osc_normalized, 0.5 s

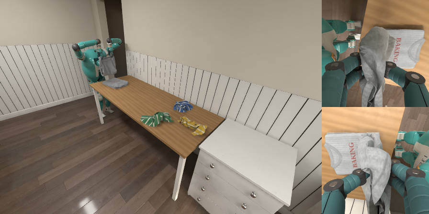R 333 -102 1187, 1 0 -100, -100 -2 -1, 6, tips 0 -12 144, 12 11 145, -12 11 145. L 330 88 1189, 1 -1 -100, 100 1 1, 3, tips 0 8 143, 12 -12 146, -12 -11 146. Base. Camera 2197 -1381 1666, -44 73 -52, 84 54 5

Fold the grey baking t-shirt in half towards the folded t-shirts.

[-0.173, -0.004, -0.269, 0.000, 0.000, 0.000, 1.00, 0.000, 0.000, 0.000, 0.000, 0.000, 0.000, 0.000, 0.000, 0.000, -0.174, -0.008, -0.268, 0.002, 0.011, 0.002, 1.00, 0.000, 0.000, 0.000, 0.000, 0.000, 0.000, 0.000, 0.000, 0.000, 0.000, 0.000, 0.000]
